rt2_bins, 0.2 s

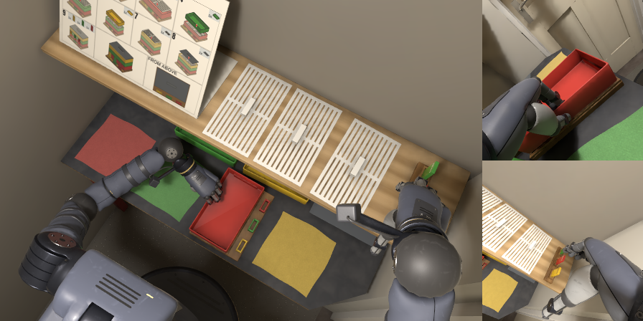R 427 -318 1417, 0 0 -100, 100 0 0, 96, tips 15 -12 123, 21 106 124, 4 106 125, -13 107 122, -28 104 102. L 439 73 765, -2 -27 -96, 19 95 -26, 0, tips 15 -41 123, 21 -53 126, 4 -52 124, -13 -51 122, -28 -50 109. Base. Camera 158 -168 2115, 31 15 -94, 50 -87 3

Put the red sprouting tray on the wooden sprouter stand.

0 128 128 128 128 128 128 0 128 128 128 128 128 128 128 128 128 128 128 128 128 128 128 128 128 127 128 128 128 255 128 128 128 128 128 128 128 128 128 128 128 128 128 128 128 128 128 128
